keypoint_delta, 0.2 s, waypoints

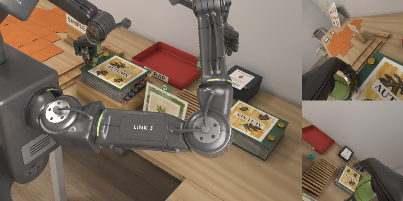R 201 527 881, -1 100 1, 60 0 80, 96, tips 15 -12 123, 21 106 124, 4 106 125, -13 107 122, -28 104 102. L -159 719 1119, 0 100 0, 58 0 -82, 12, tips 14 -33 124, 24 -58 126, 6 -62 126, -10 -41 57, -21 -41 52. Base. Camera 1632, 4 62 79, 100 -7 0

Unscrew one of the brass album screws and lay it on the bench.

R500500500 L499502499496500509509500490t504482494i498509497m500512495r499499499l500499499 B500500500
